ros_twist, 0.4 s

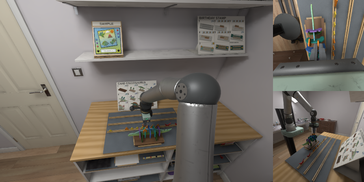R 505 23 1007, 0 0 -100, 100 0 0, 3. Base. Camera 21 139 1603, 83 -10 -55, -12 -99 0

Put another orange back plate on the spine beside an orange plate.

twist: {linear: {x: -0.002, y: 0.000, z: -0.018}, angular: {x: 0.00, y: 0.00, z: 0.00}}
gripper: {position: 0.000}
cmd_vel: {linear: {x: 0.000, y: 0.000}, angular: {z: 0.000}}
